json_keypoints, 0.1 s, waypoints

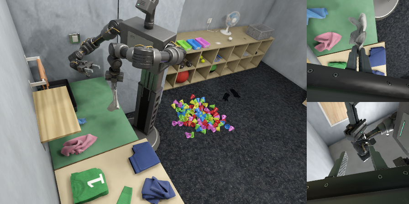R 387 -171 1242, 0 95 33, -100 0 0, 52. L 389 12 1187, 0 0 -100, -59 81 0, 6. Base. Camera 1132 701 2058, -65 -33 -69, -57 81 15
{"right": {"points": [386.7, -284.5, 1202.5, 422.8, -171.1, 1241.4, 351.1, -171.0, 1241.6]}, "left": {"points": [388.9, 12.2, 1306.7, 381.0, 22.8, 1186.7, 396.5, 1.7, 1186.7]}, "base": [0.0, 0.0, 0.000]}

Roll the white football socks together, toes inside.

{"right": {"points": [389.3, -255.7, 1185.2, 428.5, -136.4, 1197.7, 350.5, -136.2, 1197.6]}, "left": {"points": [389.7, 12.9, 1306.9, 377.1, 18.1, 1186.9, 401.8, 7.8, 1186.9]}}
